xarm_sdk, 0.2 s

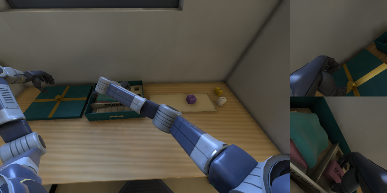R 599 89 891, 2 -42 -91, 100 5 0, 44, tips 17 16 124, 24 75 125, 6 75 125, -10 43 56, -22 42 51. L 598 519 993, 13 0 -99, -99 1 -13, 50, tips 15 -14 124, 21 -79 125, 4 -79 125, -13 -79 122, -27 -82 109. Base. Camera 113 -1 1414, 67 -4 -74, -5 -100 0
right.set_servo_cartesian([598.7, 89.1, 890.7, 180.0, 24.9, 92.6])
right.set_gripper_position(388)
right.move_thumb(16.5, 16.5, 123.9)
right.move_index(23.9, 75.3, 125.4)
right.move_middle(6.4, 75.2, 125.4)
right.move_ring(-10.0, 43.1, 55.6)
right.move_little(-21.8, 41.6, 50.7)
left.set_servo_cartesian([597.8, 518.5, 993.0, -172.4, 0.1, -90.7])
left.set_gripper_position(441)
left.move_thumb(14.8, -14.5, 124.2)
left.move_index(21.2, -79.4, 125.1)
left.move_middle(4.1, -79.1, 125.5)
left.move_ring(-12.8, -79.3, 121.9)
left.move_little(-27.4, -81.6, 109.0)
base.move(0.0, 0.0, 0.0)

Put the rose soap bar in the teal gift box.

right.set_servo_cartesian([598.7, 88.7, 890.8, 180.0, 25.0, 92.6])
right.set_gripper_position(257)
right.move_thumb(16.5, 24.5, 123.9)
right.move_index(22.9, 71.3, 125.4)
right.move_middle(6.4, 71.2, 124.4)
right.move_ring(-10.2, 43.4, 55.5)
right.move_little(-21.4, 41.6, 50.6)
left.set_servo_cartesian([597.8, 518.4, 993.1, -172.4, 0.1, -90.7])
left.set_gripper_position(443)
left.move_thumb(14.9, -14.3, 124.2)
left.move_index(21.1, -79.4, 125.1)
left.move_middle(4.2, -79.6, 124.6)
left.move_ring(-12.7, -79.5, 121.9)
left.move_little(-27.3, -81.8, 109.0)
